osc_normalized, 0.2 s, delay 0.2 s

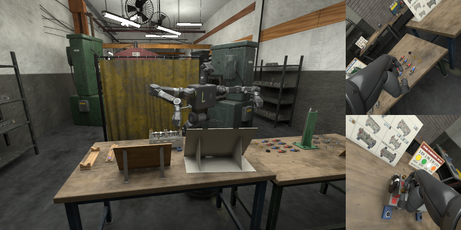R 287 -509 139, 5 -4 -100, 78 -62 6, 11, tips 17 28 106, 18 65 108, 6 43 69, -10 42 59, -22 40 54. L 411 360 205, 5 -5 -100, -77 63 -7, 12, tips 17 -28 107, 18 -66 108, 6 -43 74, -10 -40 66, -22 -39 60. Base. Camera 1311 -1234 590, -81 53 -26, 55 84 -1

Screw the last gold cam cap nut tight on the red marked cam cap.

[-0.002, 0.000, -0.001, 0.000, 0.000, 0.000, 0.84, 0.006, 0.018, 0.003, 0.002, -0.019, 0.005, 0.000, 0.000, 0.000, 0.001, 0.000, 0.007, -0.002, 0.002, 0.011, 0.000, 0.000, 0.000, 0.000, 0.000, 0.000, 0.74, 0.000, 0.000, 0.000, 0.000, 0.000, 0.000, 0.000, 0.000, 0.000, 0.000, 0.000, 0.000, 0.000, 0.000, 0.000, 0.000, 0.000, 0.000]
